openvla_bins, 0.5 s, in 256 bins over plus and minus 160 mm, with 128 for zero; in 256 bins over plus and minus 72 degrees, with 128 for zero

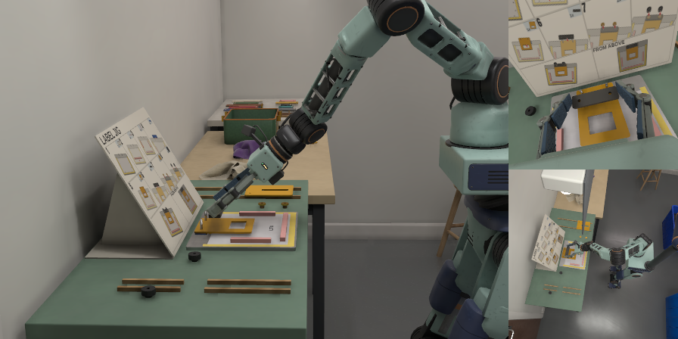R -85 79 1624, -74 64 21, 8 -23 97, 99. Base. Camera 514, -2 -97 -23

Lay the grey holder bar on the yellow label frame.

104 129 130 128 128 128 165 128 128 128
